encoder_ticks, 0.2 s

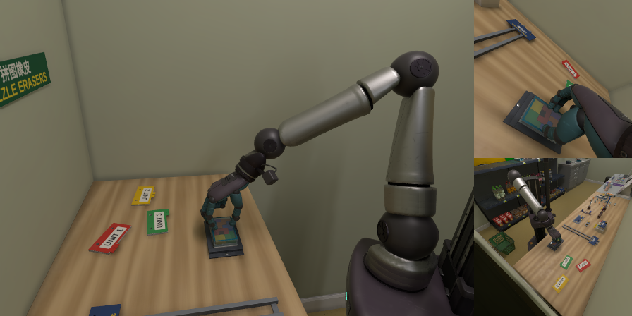R joints 70 25 79 118 -14 25 -22, 477 59 49, 0 0 -100, 83 55 0, 32, tips 15 23 124, 24 70 125, 6 71 125, -10 40 66, -22 39 60. Torso joints 546. Base. Camera 226 640 512, 32 -85 -41, -93 -37 4
2839,2330,2950,3388,1894,2330,1803,32,15,23,124,24,70,125,6,71,125,-10,40,66,-22,39,60,546,0,0,2048

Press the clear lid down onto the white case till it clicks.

2839,2330,2949,3388,1894,2330,1803,30,15,23,125,24,70,125,6,70,125,-10,40,66,-21,40,59,546,0,0,2048
